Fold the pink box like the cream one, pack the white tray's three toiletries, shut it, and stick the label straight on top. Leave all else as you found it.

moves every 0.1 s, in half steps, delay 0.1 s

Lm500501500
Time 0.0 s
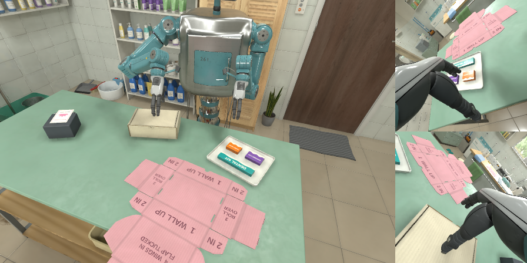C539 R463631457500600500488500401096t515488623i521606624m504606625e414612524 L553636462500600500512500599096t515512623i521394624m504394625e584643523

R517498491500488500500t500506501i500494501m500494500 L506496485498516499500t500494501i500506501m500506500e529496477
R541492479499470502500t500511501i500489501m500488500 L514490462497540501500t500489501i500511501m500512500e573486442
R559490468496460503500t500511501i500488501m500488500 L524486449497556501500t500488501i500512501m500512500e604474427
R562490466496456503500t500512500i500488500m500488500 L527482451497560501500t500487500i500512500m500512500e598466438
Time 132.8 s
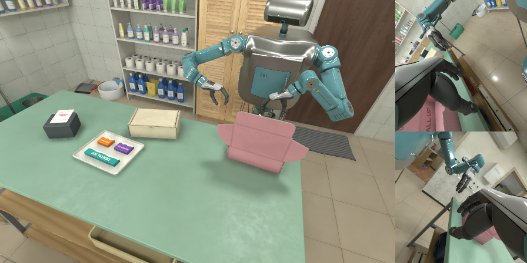C539 R540645494538590479580456458040t515519625i521574625m504574625e496621581 L603644469497600492593500464075t515498625i521408625m504408626e684636466

hold
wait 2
R499500502
hold
hold
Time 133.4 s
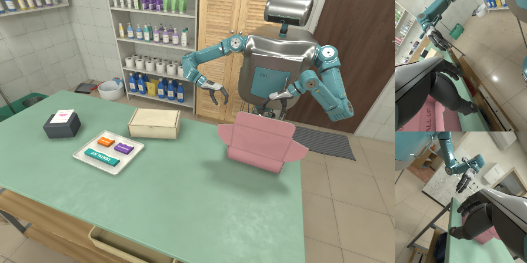C539 R539645494539590480579456458040t515519625i521574625m504574625e496621581 L603643469497600492593500464075t515499625i521408625m504408626e683636465

hold
R502492501e504502500 L500490500e505486498
R502474501e515504497 L502474501497500501500e510462499
R501458503497500501500e524502495 L502458501e513442501
R499450502e525498491 L501450503e511434501
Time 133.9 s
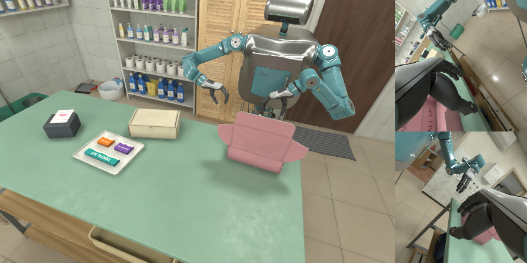C539 R540642494539590479579456458040t515519625i521574625m504574625e497621581 L602641469497600492593500464075t515498625i521408625m504408626e684632465

R500450500500500500500e523492488 L500450500e508436502
R501456498e521488487 L499456497e509444505
R499468497e522488489 L500468500e509450509
R498484499502500501500e523494492 L500484500503500499500e510464510
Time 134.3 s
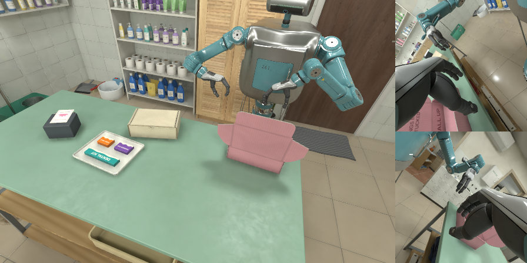C539 R540631494539590479580456459040t515519625i521574625m504574625e502620579 L603630469497600491593500464075t515498625i521408625m504408626e686618466

Re515502494
hold
hold
R500498500500500500500
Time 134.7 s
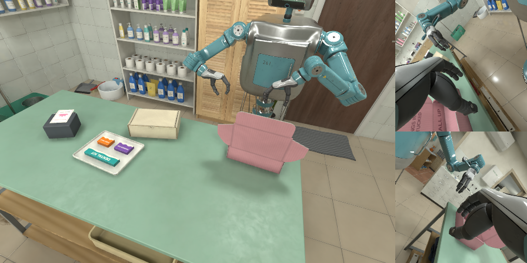C539 R539630494539590480580456458040t515519625i521574625m504574625e506619578 L603628469497600493593500464075t515498625i521408625m504408626e688614467

hold
B504501500
B515503500
B529505500
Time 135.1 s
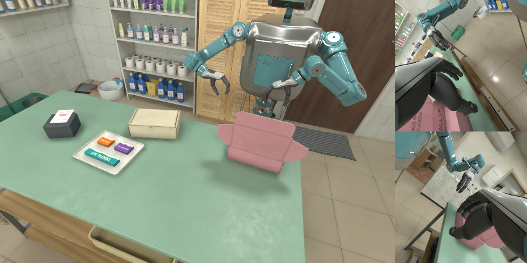C539 R539630494539590479580456458040t515519625i521574625m504574625e505619577 L603628469497600492593500464075t515499625i521408625m504408626e687614466

B541507500
B550509500
B556510500
B557510499
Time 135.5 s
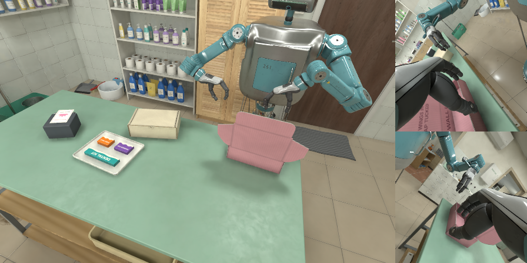C539 R535630477539590479580456458040t515519625i521574625m504574625e502619560 L599628452497600492593500464075t515499625i521408625m504408626e684614450

B554509499
B546508500
B536507500
B524505500
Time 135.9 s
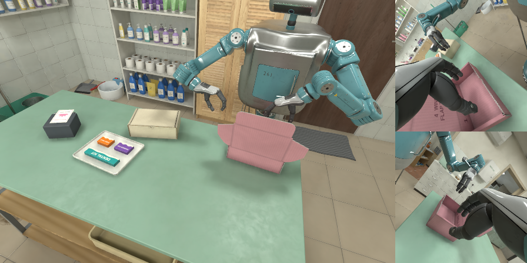C539 R530630453539590480580456458040t515519625i521574625m504574625e496619537 L593628428497600493593500464075t515499625i521408625m504408626e678614426

B510502500
hold
hold
hold
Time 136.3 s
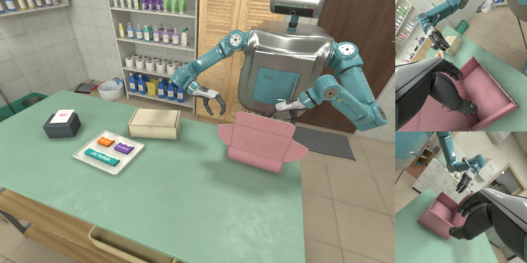C539 R529630447539590480580456458040t515519625i521574625m504574625e495619530 L592628422497600493593500464075t515498625i521408625m504408626e677614419

hold
hold
hold
hold
